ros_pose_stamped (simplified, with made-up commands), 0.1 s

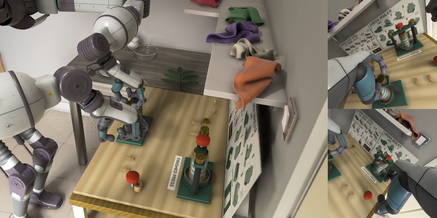R 687 -276 231, 2 1 -100, 93 37 2, 29, tips 24 24 134, 25 92 135, 8 54 93. L 624 -37 191, 2 2 -100, -96 -29 -2, 3, tips 10 -41 133, 41 -73 135, 9 -55 87. Base. Camera 936 -907 841, -16 80 -58, 97 24 6
right_pose: {position: {x: 0.6866, y: -0.2764, z: 0.2309}, orientation: {x: 0.562, y: 0.827, z: 0.010, w: 0.005}}
right_gripper: {position: 0.0286}
right_thumb: {thumb_x: 0.0245, thumb_y: 0.0241, thumb_z: 0.1338}
right_index: {index_x: 0.0248, index_y: 0.0921, index_z: 0.1348}
right_middle: {middle_x: 0.0084, middle_y: 0.0542, middle_z: 0.0929}
left_pose: {position: {x: 0.6242, y: -0.0365, z: 0.1906}, orientation: {x: -0.802, y: 0.597, z: 0.000, w: 0.012}}
left_gripper: {position: 0.0030}
left_thumb: {thumb_x: 0.0102, thumb_y: -0.0409, thumb_z: 0.1335}
left_index: {index_x: 0.0407, index_y: -0.0731, index_z: 0.1352}
left_middle: {middle_x: 0.0087, middle_y: -0.0553, middle_z: 0.0870}
base: {forward: 0.0000, left: 0.0000, turn_left: 0.000}

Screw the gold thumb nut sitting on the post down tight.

right_pose: {position: {x: 0.6869, y: -0.2759, z: 0.2306}, orientation: {x: 0.562, y: 0.827, z: 0.010, w: 0.005}}
right_thumb: {thumb_x: 0.0244, thumb_y: 0.0242, thumb_z: 0.1339}
right_index: {index_x: 0.0248, index_y: 0.0921, index_z: 0.1347}
right_middle: {middle_x: 0.0084, middle_y: 0.0542, middle_z: 0.0930}
left_pose: {position: {x: 0.6246, y: -0.0355, z: 0.1900}, orientation: {x: -0.802, y: 0.597, z: 0.000, w: 0.011}}
left_gripper: {position: 0.0078}
left_thumb: {thumb_x: 0.0069, thumb_y: -0.0377, thumb_z: 0.1333}
left_index: {index_x: 0.0426, index_y: -0.0765, index_z: 0.1351}
left_middle: {middle_x: 0.0088, middle_y: -0.0553, middle_z: 0.0863}
base: {forward: -0.0001, left: 0.0001, turn_left: 0.000}
